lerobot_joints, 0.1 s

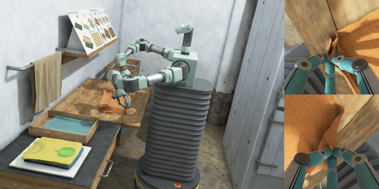R joints 100 23 -116 94 -88 94 23, 422 -110 881, -40 -1 -92, -90 -16 39, 2, tips 0 -9 147, 7 5 148, -7 5 148. L joints 78 43 -90 104 -117 121 29, 372 216 850, -48 -1 -88, 87 15 -48, 1, tips 0 7 147, 7 -6 148, -7 -7 148. Torso joints 329. Base. Camera 106 1920 1593, 9 -93 -35, -98 -14 11
{"right_j1.pos": 100.1, "right_j2.pos": 23.3, "right_j3.pos": -115.8, "right_j4.pos": 94.3, "right_j5.pos": -88.2, "right_j6.pos": 93.8, "right_j7.pos": 23.4, "right_grip.pos": 1, "right_thumb_x.pos": 0.0, "right_thumb_y.pos": -8.6, "right_thumb_z.pos": 147.3, "right_index_x.pos": 7.4, "right_index_y.pos": 5.3, "right_index_z.pos": 148.3, "right_middle_x.pos": -7.0, "right_middle_y.pos": 5.5, "right_middle_z.pos": 148.0, "left_j1.pos": 78.2, "left_j2.pos": 43.2, "left_j3.pos": -90.2, "left_j4.pos": 103.7, "left_j5.pos": -116.5, "left_j6.pos": 120.5, "left_j7.pos": 29.3, "left_grip.pos": 1, "left_thumb_x.pos": 0.0, "left_thumb_y.pos": 6.7, "left_thumb_z.pos": 146.8, "left_index_x.pos": 6.9, "left_index_y.pos": -5.9, "left_index_z.pos": 147.7, "left_middle_x.pos": -7.0, "left_middle_y.pos": -7.1, "left_middle_z.pos": 147.9, "t1.pos": 329.1, "forward.pos": 0.0, "left.pos": 0.0, "turn_left.pos": 0.0}

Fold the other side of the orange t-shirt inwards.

{"right_j1.pos": 98.7, "right_j2.pos": 20.6, "right_j3.pos": -116.9, "right_j4.pos": 86.6, "right_j5.pos": -86.2, "right_j6.pos": 97.8, "right_j7.pos": 16.3, "right_grip.pos": 27, "right_thumb_x.pos": 0.0, "right_thumb_y.pos": 19.6, "right_thumb_z.pos": 128.4, "right_index_x.pos": -27.7, "right_index_y.pos": -16.2, "right_index_z.pos": 116.4, "right_middle_x.pos": 25.6, "right_middle_y.pos": -15.2, "right_middle_z.pos": 117.3, "left_j1.pos": 79.0, "left_j2.pos": 41.2, "left_j3.pos": -92.3, "left_j4.pos": 98.2, "left_j5.pos": -115.0, "left_j6.pos": 122.7, "left_j7.pos": 24.7, "left_grip.pos": 26, "left_thumb_x.pos": 0.0, "left_thumb_y.pos": -21.1, "left_thumb_z.pos": 128.0, "left_index_x.pos": -25.7, "left_index_y.pos": 14.2, "left_index_z.pos": 118.1, "left_middle_x.pos": 26.3, "left_middle_y.pos": 15.6, "left_middle_z.pos": 117.1, "t1.pos": 329.1, "forward.pos": 0.0, "left.pos": 0.2, "turn_left.pos": 0.0}
